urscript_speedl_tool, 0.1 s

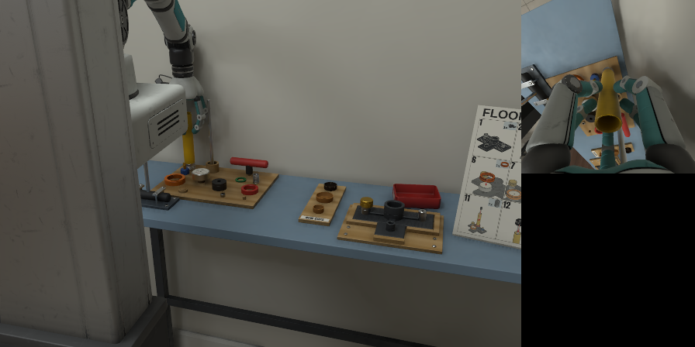R -219 458 1464, 0 100 0, 100 0 -1, 40, tips 0 -28 146, 26 -8 146, 17 22 146, -17 22 146, -26 -8 146. Base. Camera 1356, -1 38 92, 100 2 0

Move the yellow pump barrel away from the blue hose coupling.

speedl(in_tool([-0.003, 0.002, 0.003, 0.00, 0.00, 0.00]), a=5)
rq_move(204)
set_thumb([0.000, 0.010, 0.000])
set_index([-0.020, 0.000, 0.000])
set_middle([-0.010, -0.010, 0.000])
set_ring([0.010, -0.020, 0.000])
set_little([0.010, 0.000, 0.000])
set_base([0.000, 0.000, 0.00])
